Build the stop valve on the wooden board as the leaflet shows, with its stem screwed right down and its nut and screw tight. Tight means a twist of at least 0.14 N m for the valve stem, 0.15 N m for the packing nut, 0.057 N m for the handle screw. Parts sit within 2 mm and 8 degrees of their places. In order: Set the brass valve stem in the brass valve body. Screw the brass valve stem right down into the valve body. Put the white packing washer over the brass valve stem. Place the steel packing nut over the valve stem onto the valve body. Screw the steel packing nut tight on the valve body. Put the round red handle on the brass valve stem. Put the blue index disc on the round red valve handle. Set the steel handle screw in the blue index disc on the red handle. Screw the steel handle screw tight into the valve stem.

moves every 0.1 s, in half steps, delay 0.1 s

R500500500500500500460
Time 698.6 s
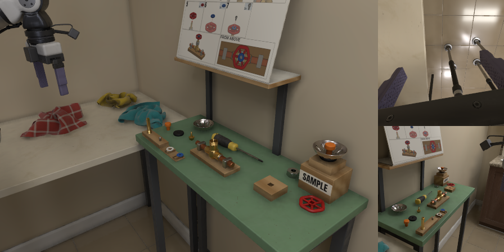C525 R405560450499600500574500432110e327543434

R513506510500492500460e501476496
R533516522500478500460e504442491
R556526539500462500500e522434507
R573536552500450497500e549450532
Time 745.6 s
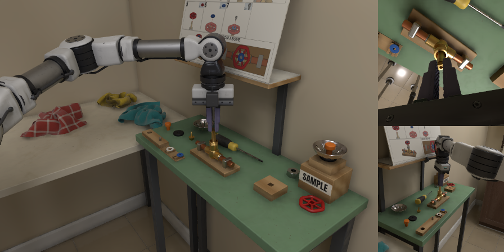C525 R516593444500600500597500476008e426539457

R500500500500602500500
R500500500500576500500
R500500500500546500500
hold
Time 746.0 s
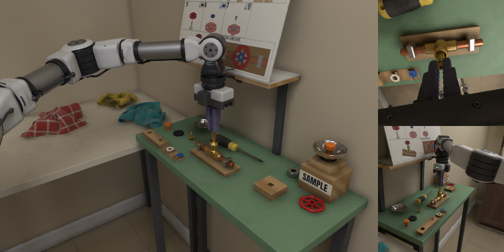C525 R516593444500600500560500420008e427541458

hold
R499500502501502498500
hold
R500500500500502500500
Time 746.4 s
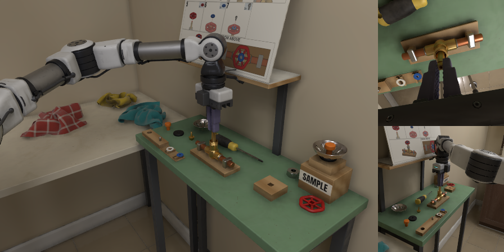C525 R516593444500600500553500415008e427541458

hold
hold
R500500500500502500530
hold
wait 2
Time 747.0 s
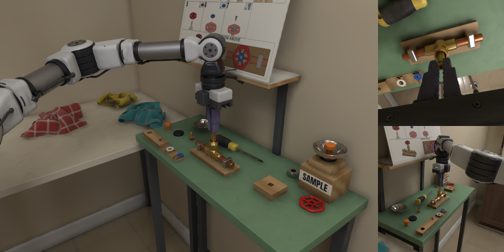C525 R516593444500600500552500415013e427541458

hold
hold
R499498502
R492482504
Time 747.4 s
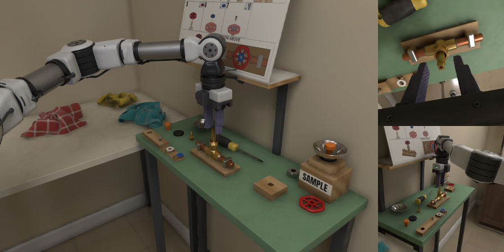C525 R516593444500600500552500415038e427541458

R484466508
R454476521500498500500
R426504535
R409532544500496500500
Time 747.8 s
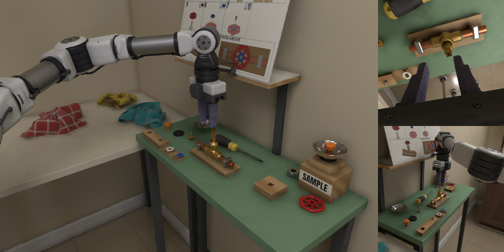C525 R510589447500600500553500415038e423539459

R410546543
R413556542500496500500
R419558542
R428562536499498502500
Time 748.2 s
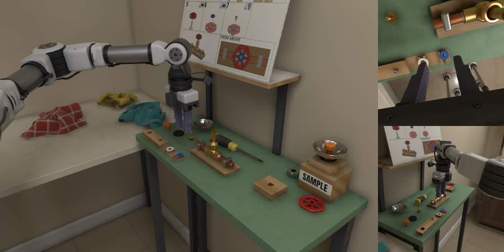C525 R492599456501600500555500416038e404543464

R444562528499498502500
R468554516
R487540508
R497522500
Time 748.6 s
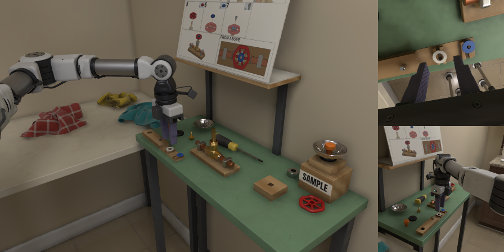C525 R482610461500600500555500417038e392549465

R499510502
hold
R500500500
hold
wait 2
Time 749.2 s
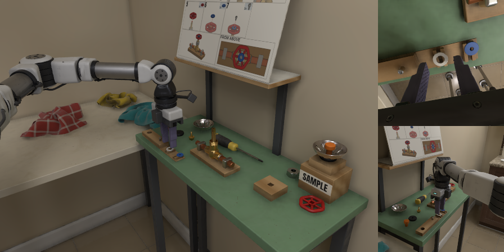C525 R482612461500600500555500417038e392550465

R499510502
R499522502
R499526502
R500520500
R500510500
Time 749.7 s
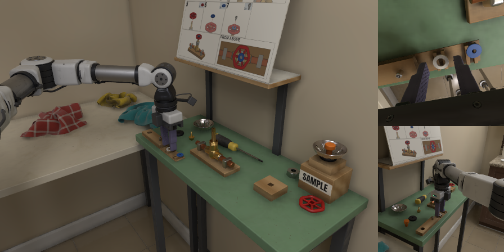C525 R482616461500600500555500417038e391552465

hold
hold
R500500500500500500462
hold
hold
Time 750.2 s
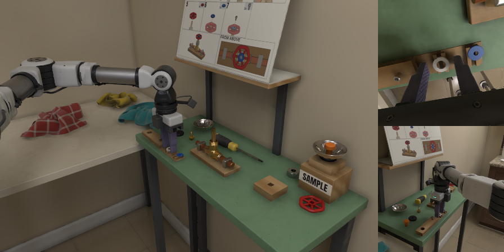C525 R482617462500600500555500417038e392553465

hold
hold
hold
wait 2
R503474500
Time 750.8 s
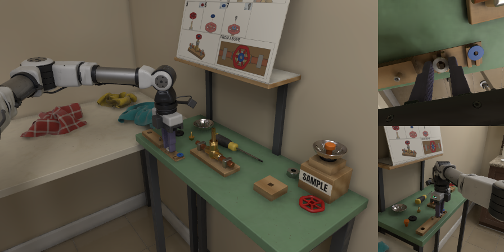C525 R482617462500600500555500417023e392553465

R507448498500494500500
R528426486500478500500
R553422472500458500500
R573426462500444500500
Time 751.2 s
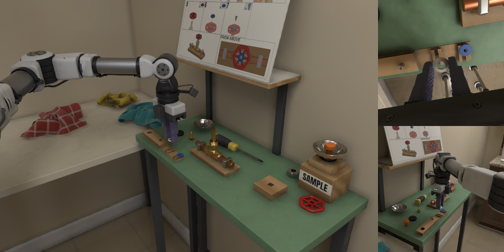C525 R485606460500600500563500423023e393548465

R583432460500436500500
R587438458500432500500
R591444456500430500500
R585458456500434500500
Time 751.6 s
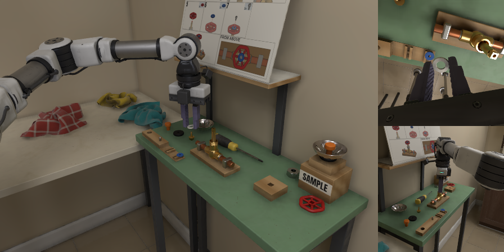C525 R502592451500600500591500458023e410540462

R576474462500440500500
R552498474498458499500
R527516488498478499500
R508518496
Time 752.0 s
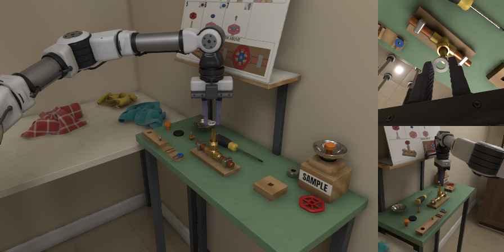C525 R516589444500600500600500493023e426535457

hold
R500502500
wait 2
R500502500
R500506500
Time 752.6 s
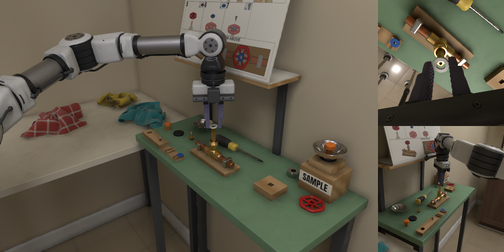C525 R516590444500600500600500494023e426537457

R498512499
R498514499
R500512500
R500508500
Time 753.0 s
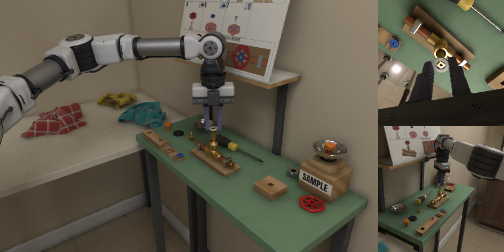C525 R516592444500600500600500494023e426537457

R500506500
R500506500
R500508500
R501510498
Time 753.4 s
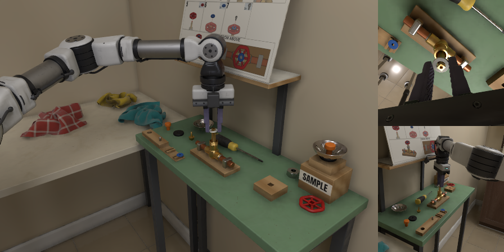C525 R516594444500600500600500494023e426538457

R500510500
R500512500
R500512500
R500512500
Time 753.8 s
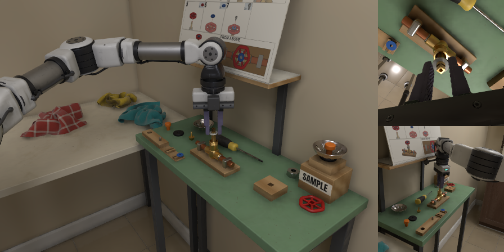C525 R516596444500600500600500494023e426539457

R500512500
R500512500
R500512500
R500512500
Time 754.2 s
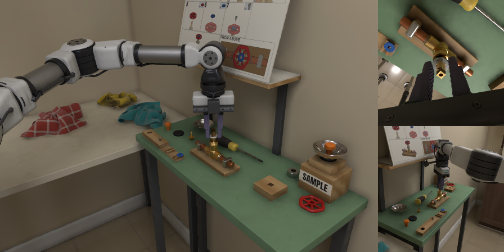C525 R516598444500600500600500494023e426540458

R500512500
R500512500
R500510500
hold
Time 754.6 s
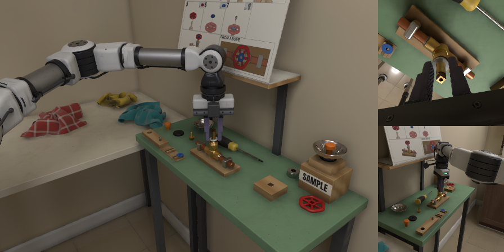C525 R516601444500600500600500494023e426542458

hold
R500502500500500500523
hold
hold
hold
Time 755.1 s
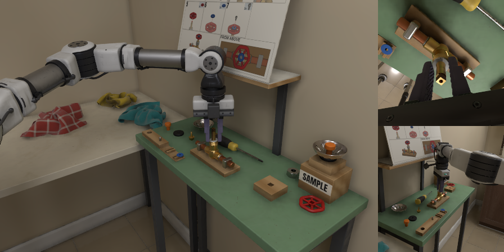C525 R516601444500600500600500494024e426542458

hold
hold
R500496500
R500478500
R500458497500498500500
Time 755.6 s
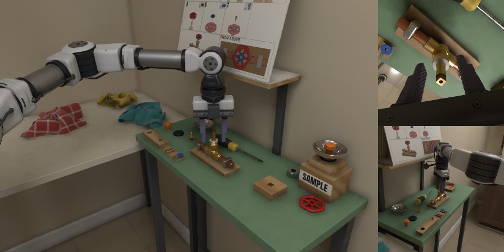C525 R516601444500600500600500494046e426542458

R500452487496488499500
R502460474490478500500
R511480466484466501500
R522498461480456497500
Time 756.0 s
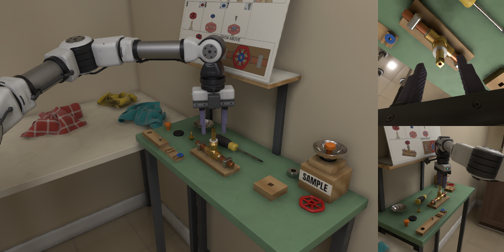C525 R516593441500600497600500502046e426538457

R532510461476450495500
R539510464475448494500
R544508468476448492500
R544508471478450489500
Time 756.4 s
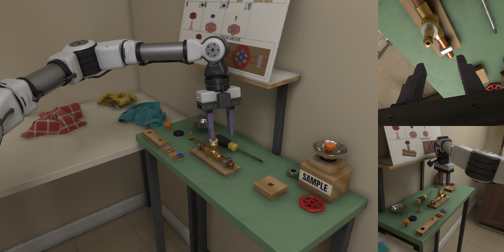C525 R522594434506598483594500534046e428542457

R543510472480452487500
R544512475479454484500
R545514476480454483500
R546516479483454482500
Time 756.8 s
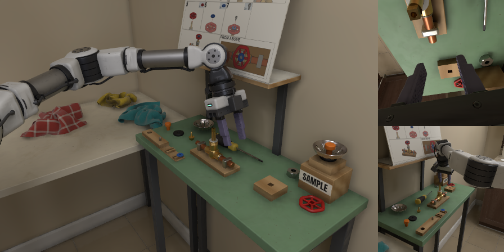C525 R531596428522594473577500564046e428547458

R547518480484456481500e491530506
R548520483486458479500e498530503
R551522488488460479500
R556524492488462479500
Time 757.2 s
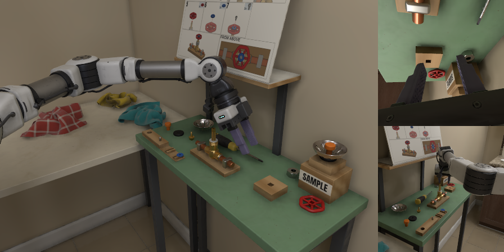C525 R540600424542586473553500585046e427552459

R564526495490464477500
R567528498491466478500
R570534500494470481500
R567536500496476482500
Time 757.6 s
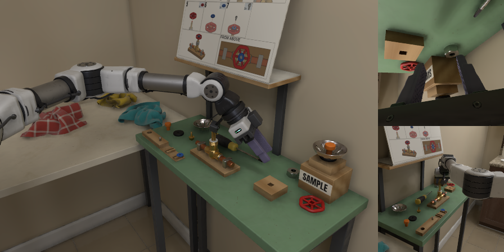C525 R553605423561577481530500595046e430557458

R553534500498484489500
R534526501499492494500
R517514500
hold
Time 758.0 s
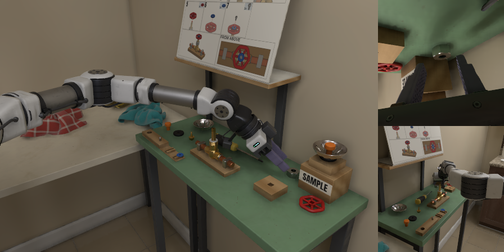C525 R564611423569571487518501598046e436561454

hold
hold
R510514500
R520528500
R524532498
